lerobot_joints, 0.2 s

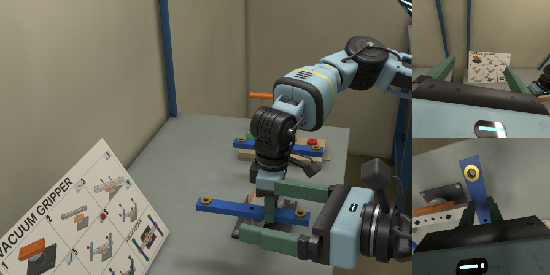R joints 133 3 -107 74 -69 79 65, 533 24 165, 1 0 -100, -2 100 0, 30. L joints 23 80 39 138 56 -53 -140, 472 370 437, 98 -15 -8, -16 -98 -9, 110. Torso joints 413. Base. Camera 373 870 825, 29 -83 -48, -95 -31 -5
{"right_j1.pos": 133.4, "right_j2.pos": 3.5, "right_j3.pos": -107.4, "right_j4.pos": 74.2, "right_j5.pos": -68.8, "right_j6.pos": 79.4, "right_j7.pos": 65.1, "right_grip.pos": 27, "left_j1.pos": 23.2, "left_j2.pos": 79.8, "left_j3.pos": 39.3, "left_j4.pos": 138.3, "left_j5.pos": 56.1, "left_j6.pos": -53.4, "left_j7.pos": -140.3, "left_grip.pos": 100, "t1.pos": 412.8, "forward.pos": 0.0, "left.pos": 0.0, "turn_left.pos": 0.0}

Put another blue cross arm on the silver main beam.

{"right_j1.pos": 133.1, "right_j2.pos": 3.5, "right_j3.pos": -107.7, "right_j4.pos": 74.7, "right_j5.pos": -69.3, "right_j6.pos": 78.8, "right_j7.pos": 65.5, "right_grip.pos": 0, "left_j1.pos": 23.2, "left_j2.pos": 79.8, "left_j3.pos": 39.3, "left_j4.pos": 138.4, "left_j5.pos": 56.2, "left_j6.pos": -53.5, "left_j7.pos": -140.3, "left_grip.pos": 100, "t1.pos": 412.9, "forward.pos": 0.0, "left.pos": 0.0, "turn_left.pos": 0.0}
